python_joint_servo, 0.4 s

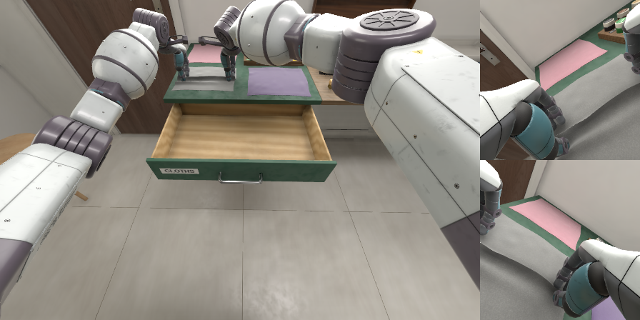R joints 127 5 -102 48 -112 55 -126, 1053 64 819, 3 1 -100, 100 -1 3, 4, tips 22 49 151, 30 73 153, 6 74 153. L joints 101 23 -36 57 35 -71 15, 1058 273 821, 3 -1 -100, -100 0 -3, 26, tips 21 -36 153, 30 -83 155, 6 -82 155. Torso joints 281. Base. Camera 252 1 1223, 62 1 -79, 2 -100 0
right.servo_j([2.223, 0.094, -1.778, 0.830, -1.946, 0.960, -2.206])
right.gripper.move(0.004)
right.move_thumb(0.022, 0.049, 0.151)
right.move_index(0.030, 0.073, 0.153)
right.move_middle(0.006, 0.074, 0.153)
left.servo_j([1.758, 0.402, -0.626, 0.998, 0.613, -1.236, 0.261])
left.gripper.move(0.026)
left.move_thumb(0.021, -0.036, 0.153)
left.move_index(0.030, -0.083, 0.155)
left.move_middle(0.006, -0.082, 0.155)
torso.move(0.281)
base.move(0.000, 0.000, 0.000)

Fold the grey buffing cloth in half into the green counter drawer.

right.servo_j([2.217, 0.084, -1.776, 0.806, -1.941, 0.956, -2.222])
right.gripper.move(0.008)
right.move_thumb(0.021, 0.045, 0.152)
right.move_index(0.030, 0.074, 0.154)
right.move_middle(0.006, 0.073, 0.154)
left.servo_j([1.759, 0.399, -0.626, 0.987, 0.613, -1.230, 0.256])
left.gripper.move(0.033)
left.move_thumb(0.021, -0.028, 0.155)
left.move_index(0.030, -0.081, 0.155)
left.move_middle(0.006, -0.081, 0.154)
